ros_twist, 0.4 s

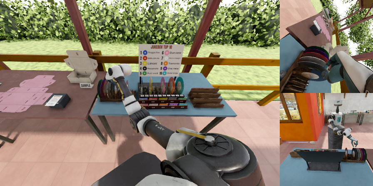R 695 -176 209, 42 -16 -89, 62 77 15, 3, tips 15 34 124, 16 60 125, 6 43 74, -10 40 66, -21 39 60. Base. Head -32 43. Camera 79 -46 680, 60 -38 -70, -52 -85 2

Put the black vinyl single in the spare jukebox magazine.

twist: {linear: {x: 0.002, y: -0.001, z: -0.068}, angular: {x: 0.00, y: 0.00, z: 0.00}}
gripper: {position: 0.000}
thumb: {thumb_x: 0.000, thumb_y: 0.013, thumb_z: 0.000}
index: {index_x: 0.001, index_y: -0.010, index_z: 0.000}
middle: {middle_x: 0.000, middle_y: 0.000, middle_z: 0.000}
ring: {ring_x: 0.000, ring_y: 0.000, ring_z: 0.000}
little: {little_x: 0.000, little_y: 0.000, little_z: 0.000}
cmd_vel: {linear: {x: 0.000, y: 0.000}, angular: {z: 0.000}}
head: {pan: 0.00, tilt: 0.00}
